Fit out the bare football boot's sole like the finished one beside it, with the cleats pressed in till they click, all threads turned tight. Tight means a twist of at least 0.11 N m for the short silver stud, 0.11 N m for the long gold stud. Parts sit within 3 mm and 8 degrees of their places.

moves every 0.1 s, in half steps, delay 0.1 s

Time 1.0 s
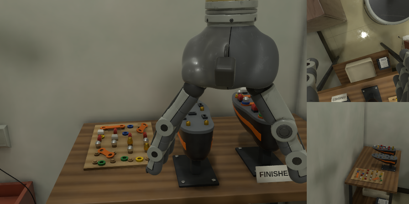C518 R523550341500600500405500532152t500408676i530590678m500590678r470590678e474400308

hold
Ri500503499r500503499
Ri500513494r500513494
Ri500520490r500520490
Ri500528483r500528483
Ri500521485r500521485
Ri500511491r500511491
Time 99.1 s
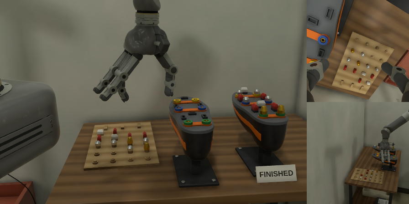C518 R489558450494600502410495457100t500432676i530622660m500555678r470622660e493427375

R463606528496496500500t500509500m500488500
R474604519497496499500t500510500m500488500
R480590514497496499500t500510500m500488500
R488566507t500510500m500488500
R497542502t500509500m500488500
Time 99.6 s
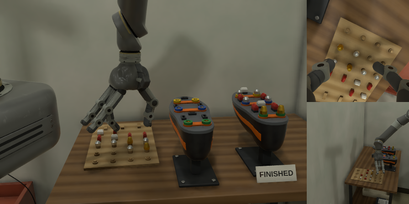C518 R480584456494600496411493454069t500444676i530622660m500537678r470622660e495444393

R502520499t500511500m500488500
Rt500512500m500495500
Rt500512500m500494500
Rt500512500
Rt500513500
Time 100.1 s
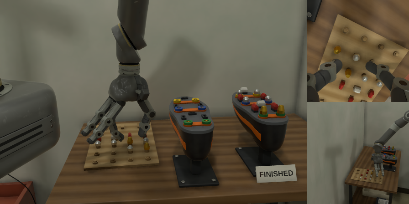C518 R480588456494600497411493454039t500461676i530622660m500524678r470622660e495445394

Rt500513500
Rt500502499m500497499
Rt500502499i500500499m500495499r500499500
Rt500502499i500503497m500499499r500503497
Rt500506499i500502498m500497499r500501499
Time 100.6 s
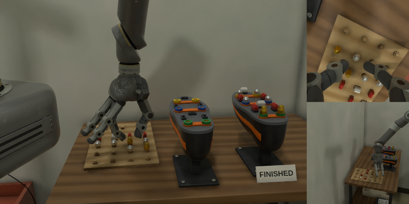C518 R480588456494600497411493454026t500470676i530620661m500520678r470620662e495445394

Ri500501499r500501499
Ri500499501r500499501
Rt500499501i500506495m500503501r500506495
Rt500501501i500508493m500504501r500508493
Ri500505496r500505496
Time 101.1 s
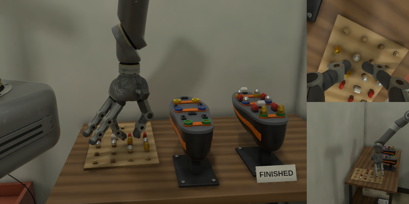C518 R480588456494600497411493454022t500474676i530621661m500519677r470621661e495445394

R500508500i500503497r500503497
R500520500499502498500i500501499r500501499
R498532501e505522513
R498538501e510526513
R500534500
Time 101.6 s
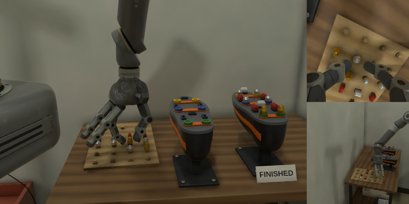C518 R479593456495600496411494455023t500475676i530625657m500522678r470625657e496449397

R500524500
R500514500
hold
R500502500
R500500500
